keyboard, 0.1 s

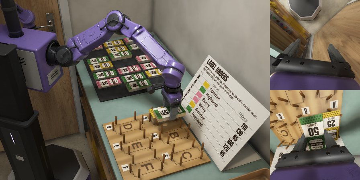R 149 863 949, -1 100 0, -33 0 94, 57. L -593 896 1531, 0 100 0, -84 0 55, 94. Base. Camera 1831, 0 62 79, 100 0 0

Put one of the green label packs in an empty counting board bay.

R> d3 f4 s8 x10
